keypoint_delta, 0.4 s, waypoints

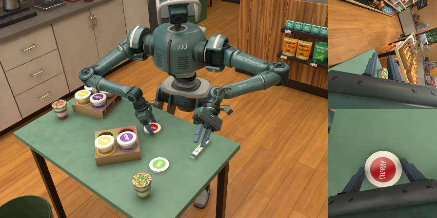R -119 1031 1288, 34 94 -3, -8 0 -100, 87. L 84 809 910, -38 41 -83, -73 -69 -1, 24. Base. Camera 1048, -4 58 81, 100 6 0

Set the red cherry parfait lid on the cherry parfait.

R408380556528500454453500485 B500500500
